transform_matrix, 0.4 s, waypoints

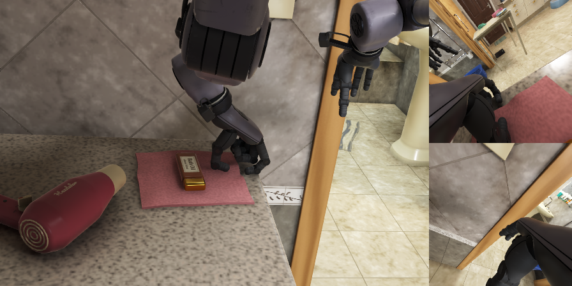R 620 57 106, 0 0 -100, 100 0 0, 96, tips 15 -12 123, 26 105 124, 5 106 125, -16 106 122, -40 102 103. L 443 250 -1, -3 7 -100, -34 94 8, 16, tips 16 -25 108, 23 -68 109, 5 -43 74, -11 -40 66, -27 -38 60. Camera -462 206 506, 89 9 -44, 14 -99 8
right matrix: 0.000 1.000 0.000 0.620 1.000 0.000 0.000 0.057 0.000 0.000 -1.000 0.106; gripper: 0.096; thumb: 0.015 -0.012 0.123; index: 0.026 0.105 0.124; middle: 0.005 0.106 0.125; ring: -0.016 0.106 0.122; little: -0.040 0.102 0.103
left matrix: -0.941 -0.337 -0.026 0.443 -0.338 0.938 0.071 0.250 0.001 0.076 -0.997 -0.001; gripper: 0.016; thumb: 0.016 -0.025 0.108; index: 0.023 -0.068 0.109; middle: 0.005 -0.043 0.074; ring: -0.011 -0.040 0.066; little: -0.027 -0.038 0.060

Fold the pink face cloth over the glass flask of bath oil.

right matrix: 0.002 1.000 0.000 0.620 1.000 -0.002 0.000 0.057 0.000 0.000 -1.000 0.106
left matrix: -0.941 -0.337 -0.026 0.442 -0.338 0.938 0.070 0.250 0.001 0.075 -0.997 -0.003; gripper: 0.009; thumb: 0.016 -0.029 0.108; index: 0.023 -0.061 0.110; middle: 0.005 -0.044 0.074; ring: -0.011 -0.040 0.067; little: -0.027 -0.038 0.059
